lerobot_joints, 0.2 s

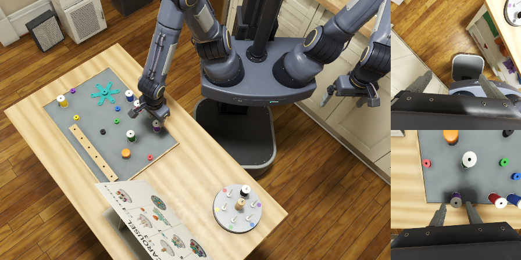R joints 3 15 -42 126 -9 30 8, 276 -405 86, 0 0 -100, -69 -73 0, 45. L joints -15 -4 2 114 -20 76 23, 319 205 294, 0 0 -100, 0 -100 0, 110. Torso joints 505. Base. Camera 874 -314 1185, -45 5 -89, 1 100 5
{"right_j1.pos": 2.9, "right_j2.pos": 15.2, "right_j3.pos": -41.8, "right_j4.pos": 125.5, "right_j5.pos": -8.9, "right_j6.pos": 29.6, "right_j7.pos": 8.2, "right_grip.pos": 41, "left_j1.pos": -14.9, "left_j2.pos": -4.0, "left_j3.pos": 2.2, "left_j4.pos": 114.4, "left_j5.pos": -19.6, "left_j6.pos": 76.3, "left_j7.pos": 22.8, "left_grip.pos": 100, "t1.pos": 505.1, "forward.pos": 0.0, "left.pos": 0.0, "turn_left.pos": 0.0}

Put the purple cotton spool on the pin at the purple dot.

{"right_j1.pos": 3.6, "right_j2.pos": 15.8, "right_j3.pos": -41.5, "right_j4.pos": 125.6, "right_j5.pos": -8.4, "right_j6.pos": 28.9, "right_j7.pos": 7.8, "right_grip.pos": 41, "left_j1.pos": -14.9, "left_j2.pos": -3.9, "left_j3.pos": 2.2, "left_j4.pos": 114.4, "left_j5.pos": -19.6, "left_j6.pos": 76.3, "left_j7.pos": 22.8, "left_grip.pos": 100, "t1.pos": 505.0, "forward.pos": 0.0, "left.pos": 0.0, "turn_left.pos": 0.0}
